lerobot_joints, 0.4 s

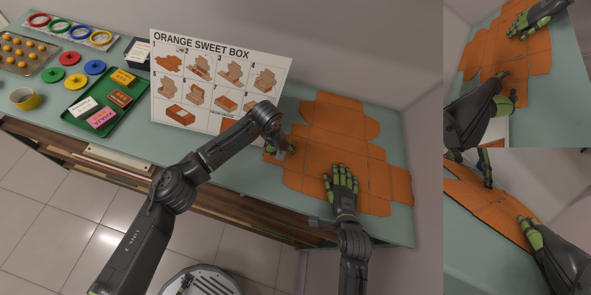R joints 37 15 -26 87 14 -55 15, 660 -122 805, 40 9 -91, 89 21 41, 31, tips 55 105 74, 27 145 94, 4 156 99, -18 147 95, -40 125 82. L joints 79 14 -54 46 67 -85 -21, 639 130 874, -18 19 -97, -67 70 26, 60, tips 23 -76 100, 27 -144 97, 4 -158 95, -9 -38 59, -21 -38 55. Torso joints 312. Base. Camera 275 140 1510, 43 19 -89, 51 -86 6
{"right_j1.pos": 37.5, "right_j2.pos": 14.6, "right_j3.pos": -26.1, "right_j4.pos": 86.7, "right_j5.pos": 14.4, "right_j6.pos": -54.8, "right_j7.pos": 15.2, "right_grip.pos": 32, "right_thumb_x.pos": 54.9, "right_thumb_y.pos": 104.6, "right_thumb_z.pos": 73.8, "right_index_x.pos": 26.9, "right_index_y.pos": 145.4, "right_index_z.pos": 93.7, "right_middle_x.pos": 3.8, "right_middle_y.pos": 155.8, "right_middle_z.pos": 98.9, "right_ring_x.pos": -18.4, "right_ring_y.pos": 146.7, "right_ring_z.pos": 95.0, "right_little_x.pos": -40.5, "right_little_y.pos": 124.8, "right_little_z.pos": 81.8, "left_j1.pos": 79.2, "left_j2.pos": 14.0, "left_j3.pos": -54.1, "left_j4.pos": 46.2, "left_j5.pos": 66.7, "left_j6.pos": -84.8, "left_j7.pos": -21.1, "left_grip.pos": 63, "left_thumb_x.pos": 23.1, "left_thumb_y.pos": -75.7, "left_thumb_z.pos": 100.4, "left_index_x.pos": 26.6, "left_index_y.pos": -143.6, "left_index_z.pos": 96.6, "left_middle_x.pos": 4.4, "left_middle_y.pos": -158.0, "left_middle_z.pos": 95.3, "left_ring_x.pos": -9.4, "left_ring_y.pos": -37.6, "left_ring_z.pos": 59.2, "left_little_x.pos": -21.1, "left_little_y.pos": -37.7, "left_little_z.pos": 54.7, "t1.pos": 312.5, "forward.pos": 0.0, "left.pos": 0.0, "turn_left.pos": 0.0}

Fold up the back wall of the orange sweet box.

{"right_j1.pos": 38.0, "right_j2.pos": 14.4, "right_j3.pos": -26.3, "right_j4.pos": 85.6, "right_j5.pos": 15.0, "right_j6.pos": -55.8, "right_j7.pos": 14.9, "right_grip.pos": 29, "right_thumb_x.pos": 56.3, "right_thumb_y.pos": 104.2, "right_thumb_z.pos": 74.3, "right_index_x.pos": 26.9, "right_index_y.pos": 142.4, "right_index_z.pos": 98.3, "right_middle_x.pos": 3.8, "right_middle_y.pos": 150.2, "right_middle_z.pos": 105.5, "right_ring_x.pos": -17.2, "right_ring_y.pos": 143.3, "right_ring_z.pos": 98.7, "right_little_x.pos": -40.4, "right_little_y.pos": 122.5, "right_little_z.pos": 84.6, "left_j1.pos": 79.7, "left_j2.pos": 13.3, "left_j3.pos": -54.5, "left_j4.pos": 44.7, "left_j5.pos": 66.6, "left_j6.pos": -85.3, "left_j7.pos": -21.6, "left_grip.pos": 58, "left_thumb_x.pos": 23.1, "left_thumb_y.pos": -75.6, "left_thumb_z.pos": 100.4, "left_index_x.pos": 26.7, "left_index_y.pos": -143.5, "left_index_z.pos": 96.9, "left_middle_x.pos": 3.8, "left_middle_y.pos": -150.1, "left_middle_z.pos": 105.8, "left_ring_x.pos": -9.6, "left_ring_y.pos": -38.1, "left_ring_z.pos": 59.2, "left_little_x.pos": -20.8, "left_little_y.pos": -37.7, "left_little_z.pos": 55.1, "t1.pos": 312.3, "forward.pos": 0.3, "left.pos": -0.2, "turn_left.pos": 0.0}
